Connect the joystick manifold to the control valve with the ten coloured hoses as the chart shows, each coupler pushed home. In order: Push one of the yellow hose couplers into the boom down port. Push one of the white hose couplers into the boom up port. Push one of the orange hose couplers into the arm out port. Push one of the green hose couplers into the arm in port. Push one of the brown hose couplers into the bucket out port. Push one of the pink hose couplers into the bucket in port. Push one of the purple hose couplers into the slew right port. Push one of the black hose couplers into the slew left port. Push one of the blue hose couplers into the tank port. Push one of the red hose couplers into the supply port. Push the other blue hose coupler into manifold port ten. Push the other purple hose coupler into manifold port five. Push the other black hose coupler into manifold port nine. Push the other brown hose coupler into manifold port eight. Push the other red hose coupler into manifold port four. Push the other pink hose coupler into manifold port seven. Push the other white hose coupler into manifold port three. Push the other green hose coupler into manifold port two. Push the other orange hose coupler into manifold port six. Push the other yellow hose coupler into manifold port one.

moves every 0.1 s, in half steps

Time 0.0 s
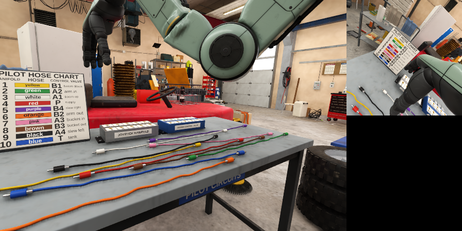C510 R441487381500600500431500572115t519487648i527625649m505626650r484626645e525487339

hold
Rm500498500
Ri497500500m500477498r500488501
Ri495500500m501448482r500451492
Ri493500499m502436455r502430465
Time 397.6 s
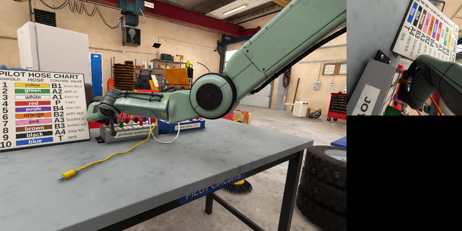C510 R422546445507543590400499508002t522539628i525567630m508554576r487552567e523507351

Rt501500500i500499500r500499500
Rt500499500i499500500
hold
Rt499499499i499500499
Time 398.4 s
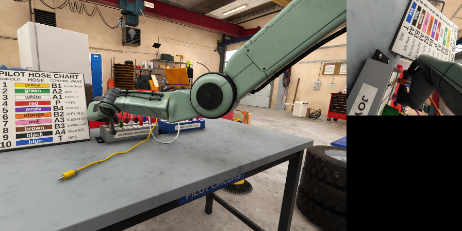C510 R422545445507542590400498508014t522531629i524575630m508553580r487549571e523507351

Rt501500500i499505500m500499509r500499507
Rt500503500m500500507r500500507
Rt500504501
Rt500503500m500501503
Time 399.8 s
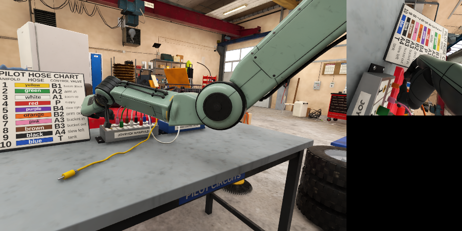C510 R423539431507553585401496510011t522535628i523578631m508553590r487549580e526512345

R515490407452508509500i500499499
R520506398438510513500
R522512397432512514500
R522516397432512514500
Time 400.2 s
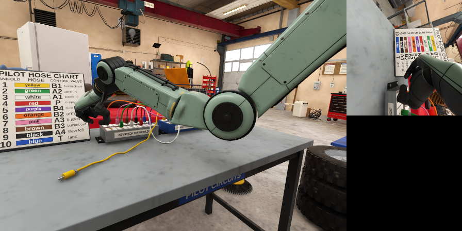C510 R427541408504585552402493519011t522535628i523577630m508553590r487549580e530516341

R523518399430510514500
R525520399428510515500
R525520399430512514500
R523522401429512512500
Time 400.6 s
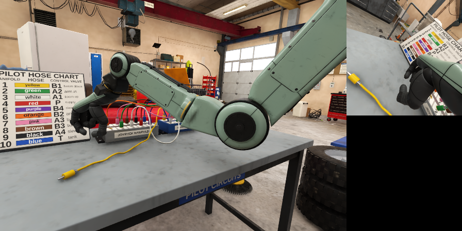C510 R431547383495600503405494530011t522535628i523577630m508553590r487549580e536520340

R522522408434510513500
R519520421444508511500
R515516442458506509500
R510512463470504506500
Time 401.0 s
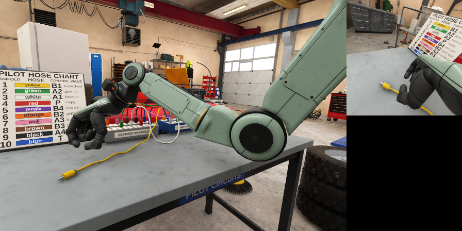C510 R435550365486594468407499537011t522535628i523577630m508553590r487549580e544525338

R506506482
hold
R500500500
hold
R499500498
R497506493498502501500
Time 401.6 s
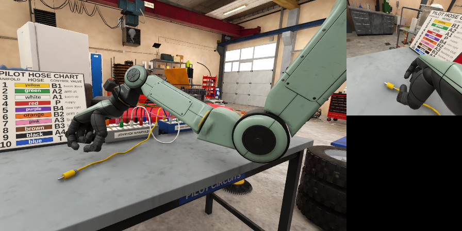C510 R435551364486592464407500537011t522535628i523577630m508553590r487549580e545526338

R495516483498504501500
R489528470500506500500
R487536460502508499500
R489540463500506500500
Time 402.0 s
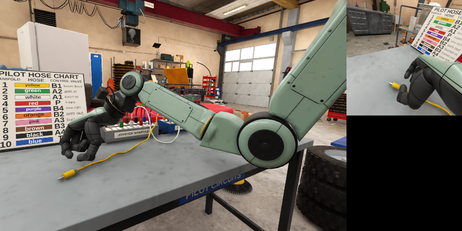C510 R433556358484592464409500541011t522535628i523577630m508553590r487549580e546527334

R492538475500506500500
R495532489
R498526496
R500518500
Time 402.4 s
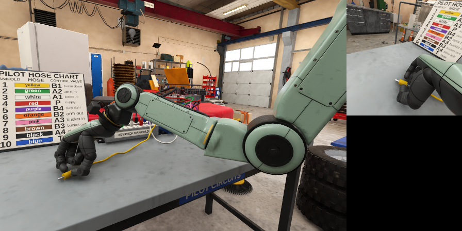C510 R431564354483592465410501544011t522535628i523577630m508553590r487549580e548528332

R500512500
hold
hold
Ri500500501
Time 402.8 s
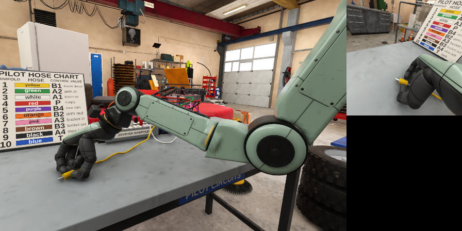C510 R431565354483592465410500544011t523535628i523577630m508553590r487549580e548528332

Rt499499501
Rt499501501i500499501
Rt499504500i500496500
Ri501495500
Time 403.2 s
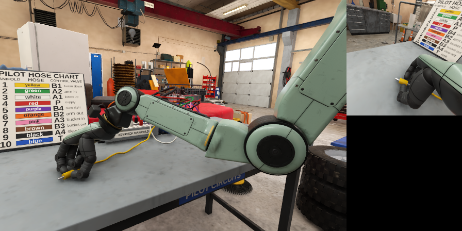C510 R431565354483592465410500544008t522537628i524575631m508553590r487549580e548528332

Rt500504500i501495500
Ri501495500
Ri500495500
Rt500501499i500497498m500500499
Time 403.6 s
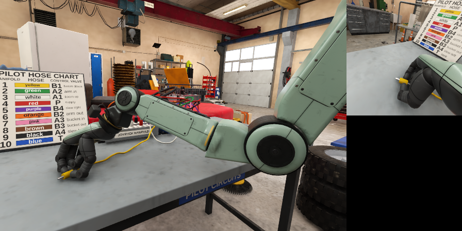C510 R431565354483592465410500544003t523539628i524570631m508553590r487549580e548528332

Rt501509495i502490494m500500497r500500497
Rt502517490i504484489m500499496
Rt502519490i504482489m500500496r500500496
Rt502519492i504483491m500500496r500500497
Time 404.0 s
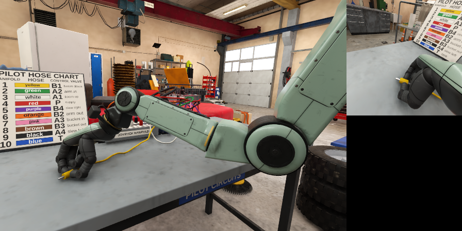C510 R431565354483592465410500544001t523541626i525569629m508553585r487549576e548529332

Rt502514495i503486494m500500496r500500497
Rt501510497i502490496m500500496r500500497
Rt501511495i502489494m500500496r500500497
Rt502514494i500486493m500500496r500501497
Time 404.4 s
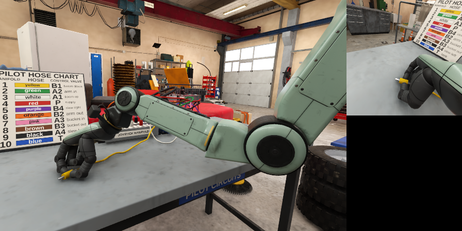C510 R431565354483592465410500544001t522541627i525569630m508553580r487549572e548528332

Rt502516492i502484491m500500497r500501497
Rt502518491i503483490m500501497r500501497
Rt503520489i504481488r500501497
Rt503520490m500501498
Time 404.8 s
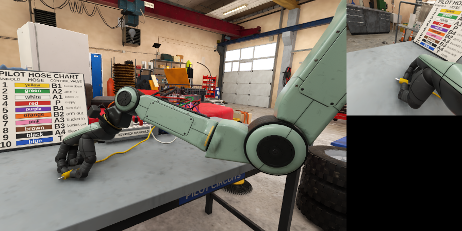C510 R431565354483592465410500544001t522541627i525569630m508554576r487551568e548529332

Rr500502498
hold
R500500500
R500494500
R501486502t503518491i504483490
